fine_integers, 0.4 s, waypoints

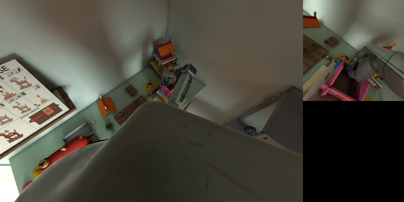R 187 -634 172, 7 -1 -100, 93 -37 7, 12, tips 19 40 148, 30 71 150, 8 72 150, -14 50 71. Base. Head -66 61. Camera 57 -60 909, 20 -44 -87, -91 -41 0
18749,-63411,17173,25594,17325,780,1204,1934,4026,14803,3043,7118,14996,817,7162,14978,-1372,5000,7099,0,0,0,-11516,10634

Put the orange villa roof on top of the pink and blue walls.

19471,-62859,20558,25592,17323,777,1920,1936,3620,14864,3043,7661,14996,818,7622,14987,-1374,4889,7867,-2,2,0,-11511,10635
